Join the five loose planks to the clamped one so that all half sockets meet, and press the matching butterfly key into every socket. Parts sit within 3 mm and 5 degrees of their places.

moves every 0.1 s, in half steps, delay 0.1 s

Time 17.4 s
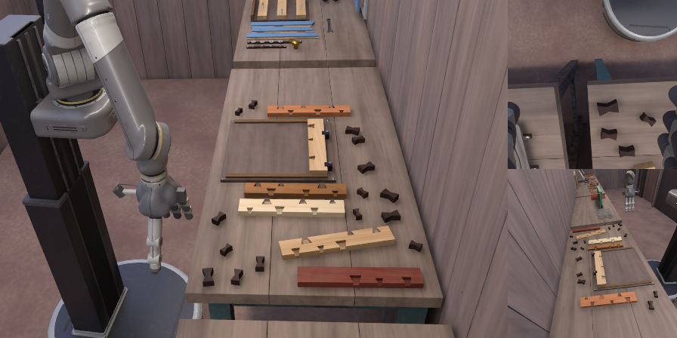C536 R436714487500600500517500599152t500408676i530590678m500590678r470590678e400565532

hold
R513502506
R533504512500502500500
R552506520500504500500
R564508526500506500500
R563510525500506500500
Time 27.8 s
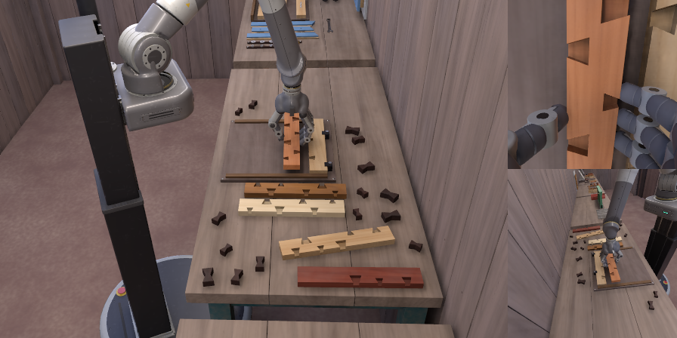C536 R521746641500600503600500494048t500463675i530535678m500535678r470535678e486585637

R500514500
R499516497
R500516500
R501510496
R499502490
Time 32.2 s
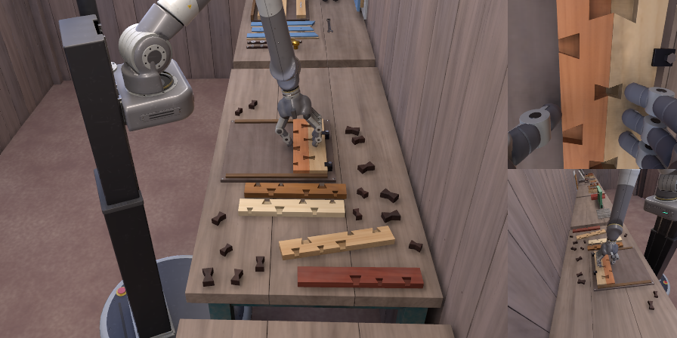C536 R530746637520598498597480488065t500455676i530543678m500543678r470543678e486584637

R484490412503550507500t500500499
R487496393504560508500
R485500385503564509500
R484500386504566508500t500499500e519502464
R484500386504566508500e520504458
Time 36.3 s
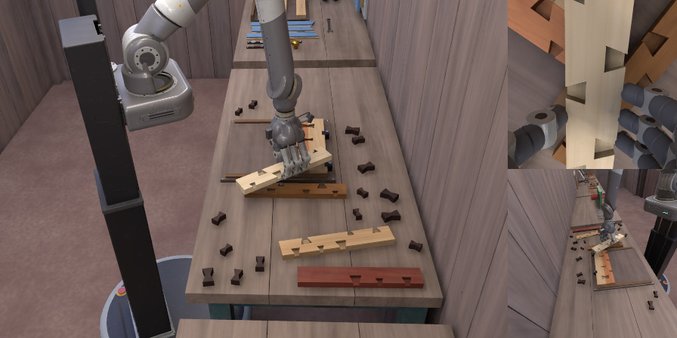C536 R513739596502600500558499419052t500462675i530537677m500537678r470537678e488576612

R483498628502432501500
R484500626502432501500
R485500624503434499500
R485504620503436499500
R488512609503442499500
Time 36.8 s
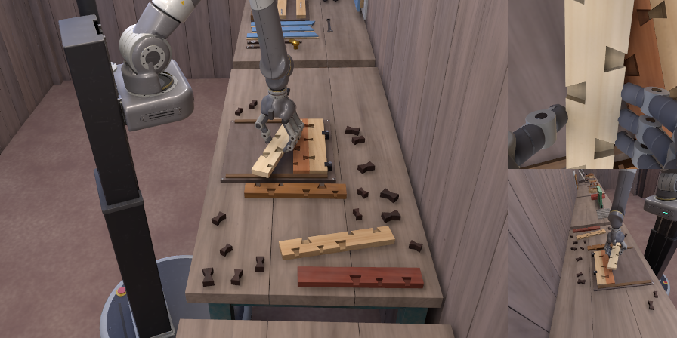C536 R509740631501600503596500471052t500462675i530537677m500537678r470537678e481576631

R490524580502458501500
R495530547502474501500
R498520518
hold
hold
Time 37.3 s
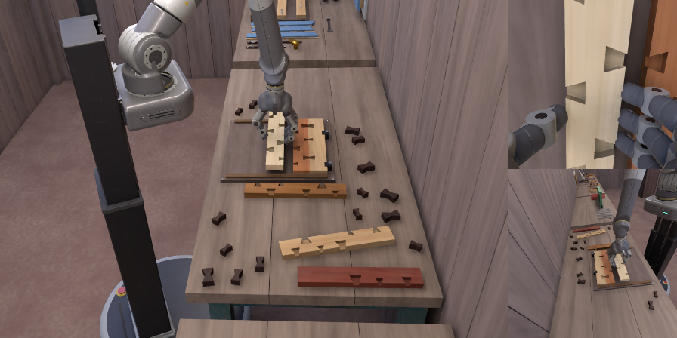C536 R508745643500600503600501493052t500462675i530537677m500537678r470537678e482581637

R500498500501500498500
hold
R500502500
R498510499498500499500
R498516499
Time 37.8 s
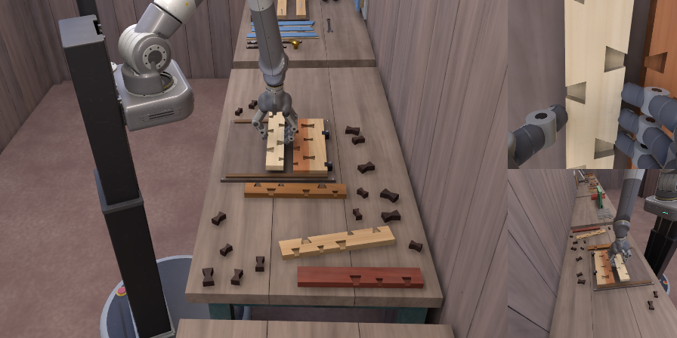C536 R508747643501600503600500493052t500462675i530537677m500537678r470537678e483582637

R500516500499500497500
R502512497
R499506490500500500500
R498504492
R499506497497500501500
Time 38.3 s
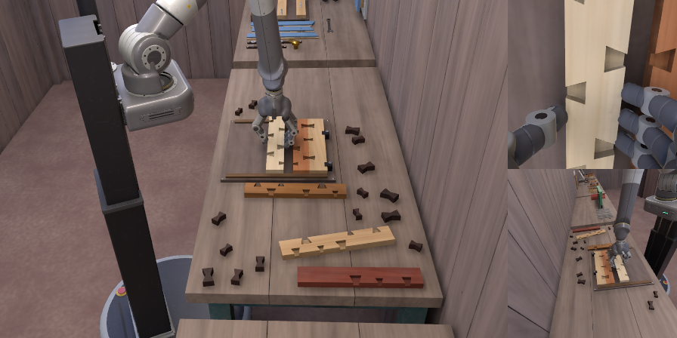C536 R508750642502600503600499493052t500462675i530537677m500537678r470537678e486584635

R500508500494500501500
R501508503496500499500
R499506502496500499500
hold
hold
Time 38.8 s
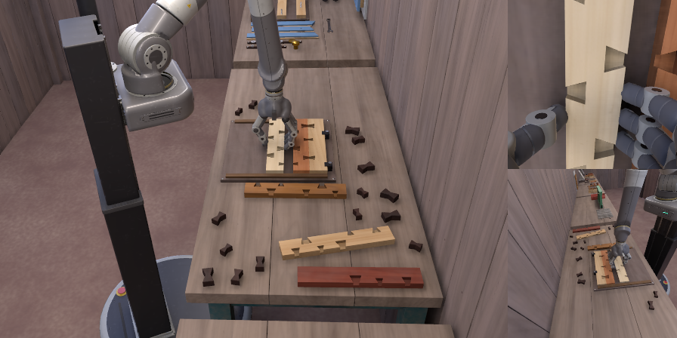C536 R508752643501600499600499493052t500462675i530537677m500537678r470537678e484586642

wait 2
R500500500t500510498i500494499m500494499r500494499
Rt500501500i500499500m500499500r500499500
Rt500498500i500502500m500502500r500502500
Rt500498500i500503500m500503500r500503500
Rt500497500i500504500m500504500r500504500
Rt500494500i500505500m500505500r500505500
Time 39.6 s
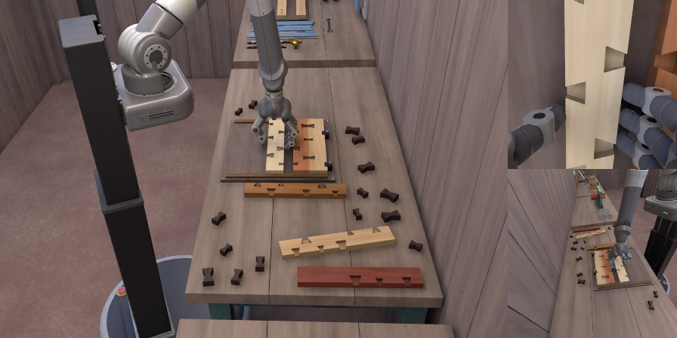C536 R507752643501600499600499493057t500459675i530540678m500540678r470540678e484586642

hold
hold
hold
hold
R498498499502500494500
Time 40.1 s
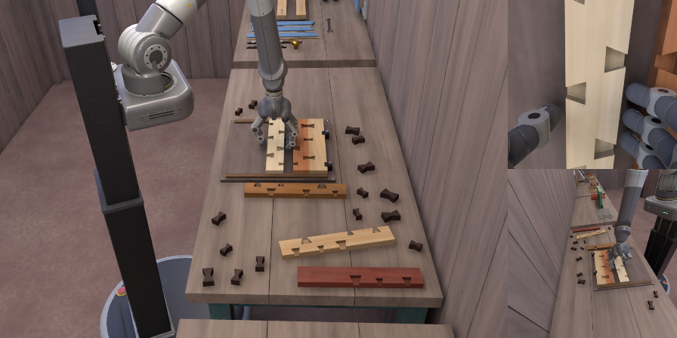C536 R507752643501600499600499493067t500454675i530544678m500544678r470544678e484586642

R498494496500500486500
R496490492500500478500
R494490491499500476500
R502492494499500480500e516494465
R514496497
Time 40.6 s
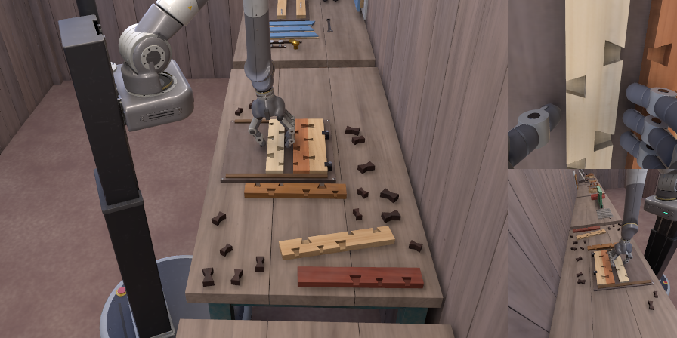C536 R507750641519598499598481494067t500454675i530544678m500544678r470544678e487583633

R524498499
R530500498
R532500499
R527500499t500500501
R523500498
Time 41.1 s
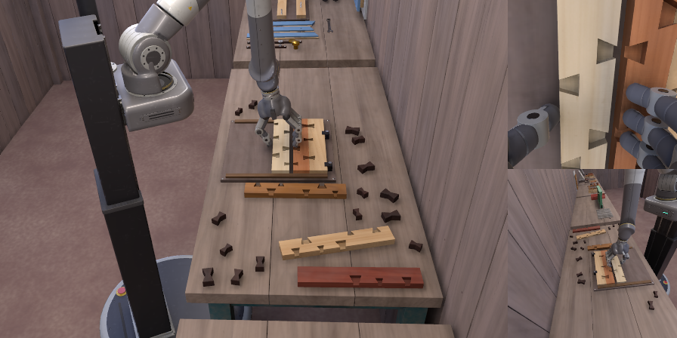C536 R515749641519598499598481494068t500453675i530544678m500544678r470544678e487584634

R516500498
R510500499
R506500499t500502500
Rt500503500
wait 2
R497478498500502500500i500499500m500499500r500499500
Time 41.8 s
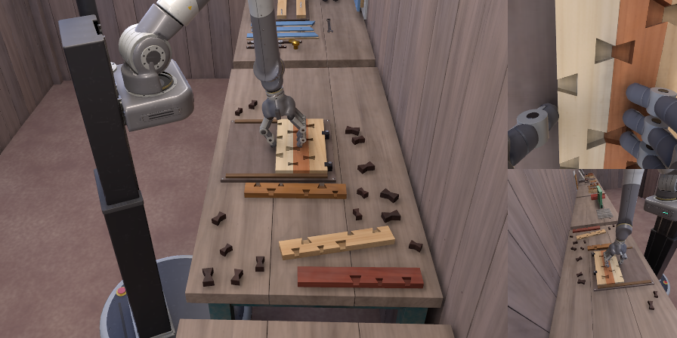C536 R517749640519598499598481494069t500451676i530544678m500544678r470544678e487584634

R492460490500510500500t500509499i500496500m500496500r500496500
R497464462501530503500t500514497i500493499m500493499r500493499
R501478433501550506500t500514497i500492499m500492499r500492499
R508490419502562508500t500499500i500500501m500499500r500499500
R508496412503566509500i500502501m500502501r500502501
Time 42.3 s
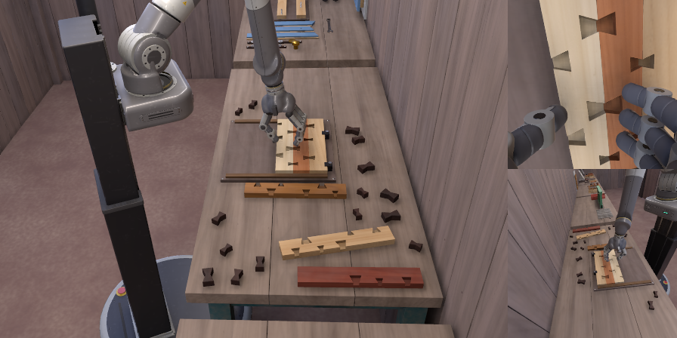C536 R516742630516599495593483467050t500464674i530537677m500537677r470537677e481578635

R506498411504566508500t500493502
R506500411506566506500
R508502409506566506500
R508500412506566506500
R508500412507566504500
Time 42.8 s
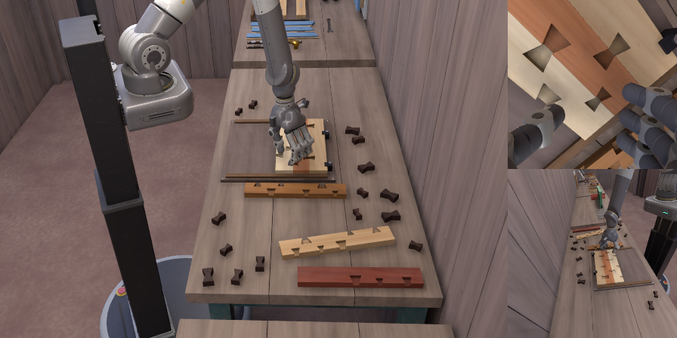C536 R518742605505600494555492417059t500458676i530540678m500540678r470540678e486581630

R506502411506566502500e530520472
R505508412506562502500e533524469
R505514424506556502500e535526461
R503522445504540501500
R502528465503526499500
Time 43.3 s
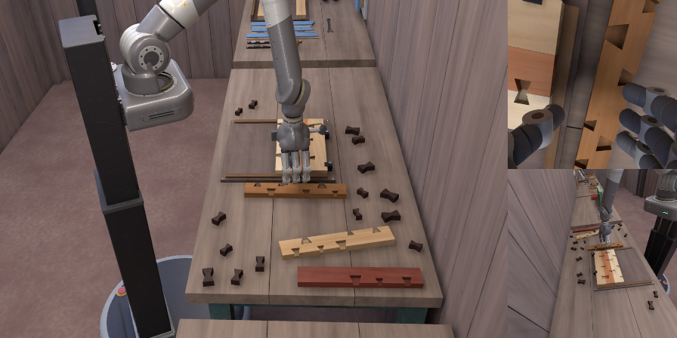C536 R519744583500600499500499400059t500457676i530540678m500540678r470540678e495587620

R501518484
R501506496500502500500
R499500502
hold
hold
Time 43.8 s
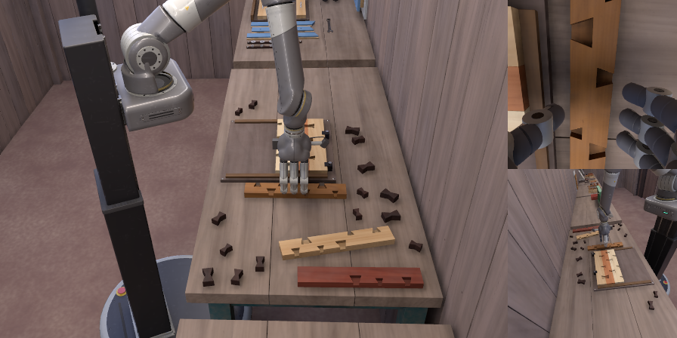C536 R519748580500600500492500400059t500457676i530540678m500540678r470540678e498590618

hold
R500516500
R500532500
R501534498
R503528499
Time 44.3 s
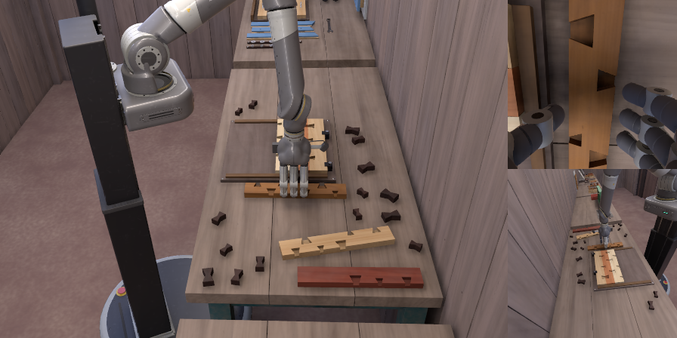C536 R519753580500600500492500400059t500457676i530540678m500540678r470540678e500594616

R500516500
hold
hold
Rt500504500i500496500m500496500r500496500
Rt500512500i500488500m500488500r500488500
Rt500512500m500488500r500488500
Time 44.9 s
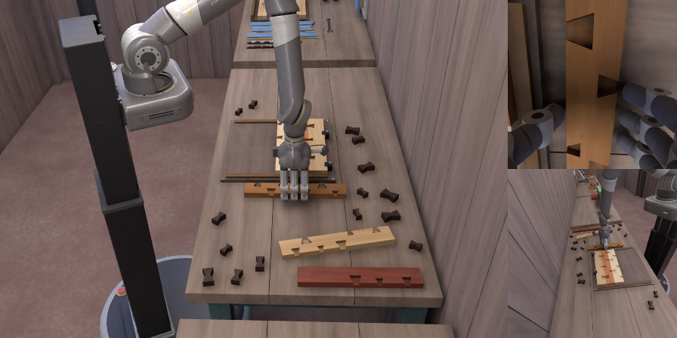C536 R519755580500600500492500400056t500459676i530539678m500539678r470539678e501595616

Rt500502500i500501500m500500499r500500499
Rt500507498i500500499m500500499r500500499
Rt500516495i500496498m500496498r500496498
R497496501t500519494i500491498m500491498r500491498
R498474503500498500500i500491498
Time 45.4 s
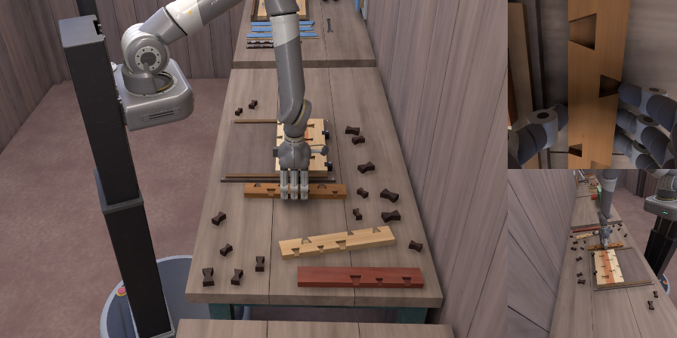C536 R519755580500600500492500400047t500464676i530535678m500535678r470535678e501595616

R495450511500492500500t500519495i500488498m500487498r500487498
R484434535500474500500
R475432560500456500500
R466454581501442498500r500488497
R462480590501434498500
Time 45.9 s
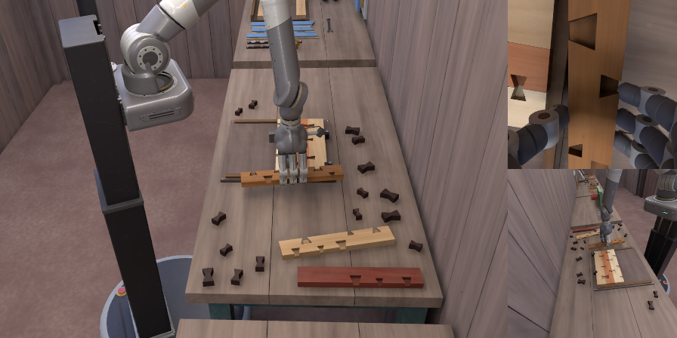C536 R515741590501600500517500401046t500464676i530534678m500534678r470534678e489580621

R461494592500432500500
R460498593500432500500
R460500593501432498500
R460500593503432499500
R461498592503432499500
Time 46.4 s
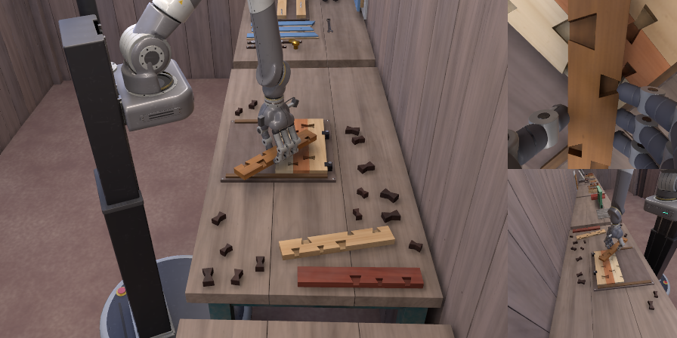C536 R505739616502600501574499432046t500464676i530534678m500534678r470534678e482574624

R459500591502432501500
R462508590502436501500
R466516581503442499500
R476526558504458501500
R488530533502476501500
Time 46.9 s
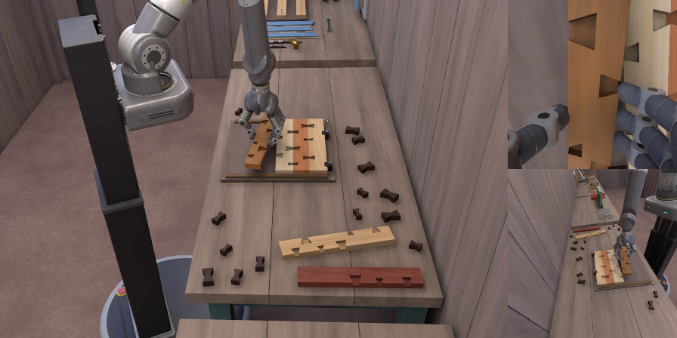C536 R495742639501600503599500486046t500464676i530534678m500534678r470534678e481576632

R496520514502490501500
hold
hold
hold
hold
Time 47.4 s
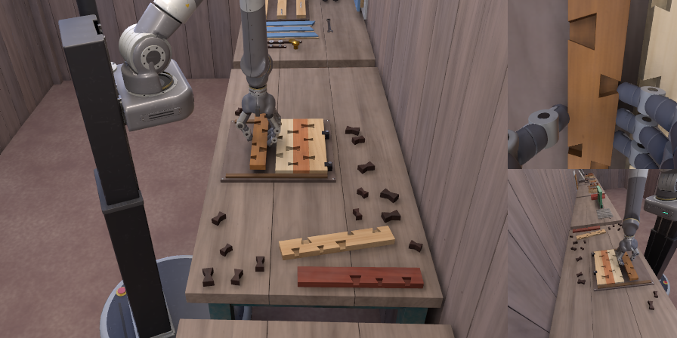C536 R494746642500600504600500493046t500464676i530534678m500534678r470534678e483579632

R500498500500500500500
R498502499
R499510497499500497500
R501516498
R500516500501500498500
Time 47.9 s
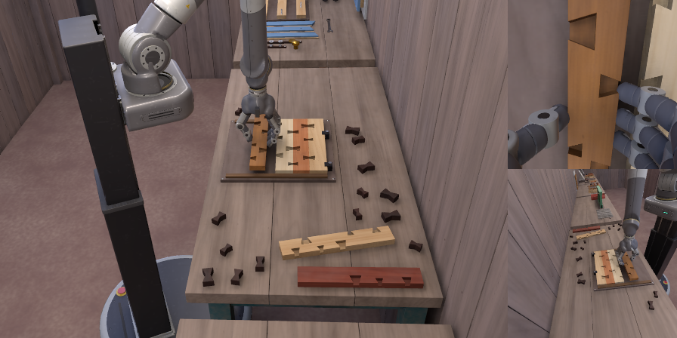C536 R494747642501600504600499493046t500464676i530534678m500534678r470534678e486581630

R498512499
R498506492
R501504491498500499500
R499506497497500501500
R500508500494500501500
